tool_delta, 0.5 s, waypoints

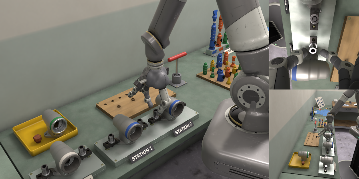R 51 641 963, -1 100 1, -63 -2 77, 32, tips 0 -29 175, 30 121 161, 0 26 178, -30 123 158. Camera 1567, -2 50 86, 100 5 0

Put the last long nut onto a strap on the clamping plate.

R501578481501500500501t500500500i500505495m500500500r500502498
